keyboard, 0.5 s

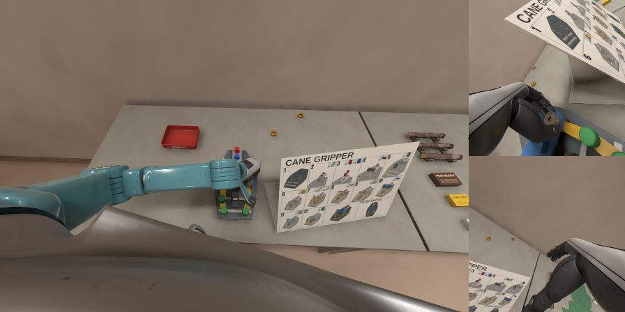R 450 128 204, 0 100 0, 26 0 97, 96, tips 15 -12 123, 21 106 124, 4 106 125. L 51 558 257, 0 100 0, -59 0 -80, 22, tips 14 -28 124, 24 -65 125, 6 -64 124. Base. Head 15 57. Camera 1426, 0 84 54, 100 0 0

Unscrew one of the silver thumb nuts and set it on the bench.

L> a1 q45 x15
